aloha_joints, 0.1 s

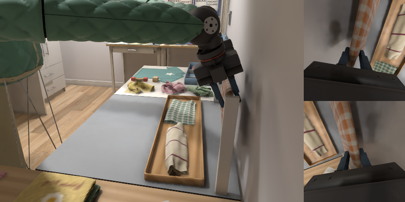R joints 95 50 -99 77 -95 61 -56, 1008 -443 250, 42 6 -91, 90 -10 41, 31. L joints 91 -3 -95 50 -101 66 -40, 1031 -242 249, 40 -15 -91, -91 10 -41, 31. Torso joints 718. Base. Camera 875 -1063 494, -11 92 -38, 99 12 -1
[1.590, -0.059, -1.657, 0.879, -1.762, 1.144, -0.701, 0.28, 1.652, 0.879, -1.734, 1.342, -1.658, 1.061, -0.982, 0.28, 0.718, 0.000, 0.000, 0.000]

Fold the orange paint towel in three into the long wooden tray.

[1.584, -0.062, -1.659, 0.872, -1.762, 1.140, -0.704, 0.27, 1.645, 0.875, -1.735, 1.335, -1.656, 1.058, -0.984, 0.27, 0.718, 0.000, 0.000, 0.000]
